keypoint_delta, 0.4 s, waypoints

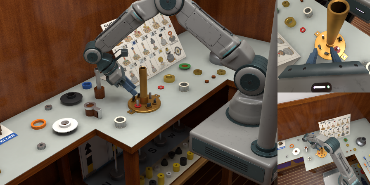R -54 748 1364, 63 77 6, 10 -1 -99, 41. Base. Camera 806, -2 49 87, 100 4 0

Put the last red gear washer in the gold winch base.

R519494551509505452471504454 B500500500
